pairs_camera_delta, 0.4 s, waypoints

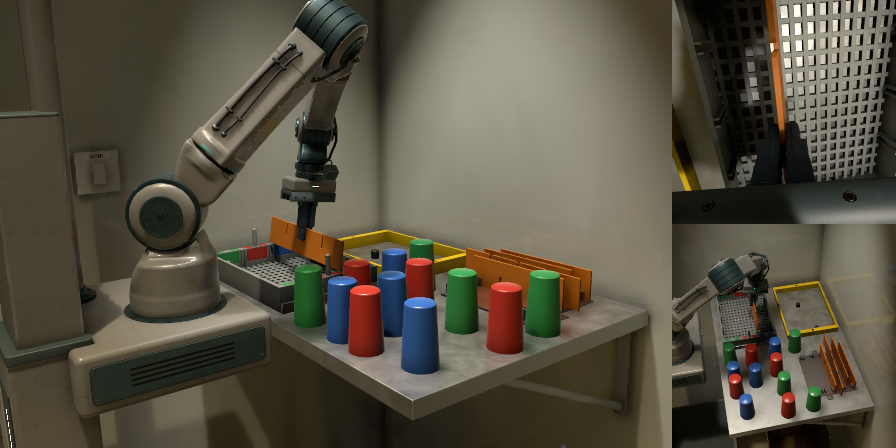R -67 21 1403, -10 98 16, -82 1 -58, 3. Base. Camera 413, -3 -98 -21

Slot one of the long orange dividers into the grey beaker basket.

position x=+3 y=+6 z=-5 rotation rx=-0.4 ry=-0.6 rz=-0.4 grip=-3 | base forward=+0 left=+0 turn_left=+0.1
